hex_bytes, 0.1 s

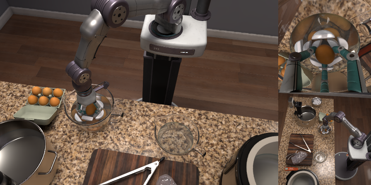R -193 808 498, 1 100 1, 8 1 -100, 41, tips 0 -27 123, 24 14 123, -23 13 123. Camera 906, 1 81 58, 100 -1 0

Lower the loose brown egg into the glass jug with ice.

7FD7F581D800800800C83800800800800800800800800800
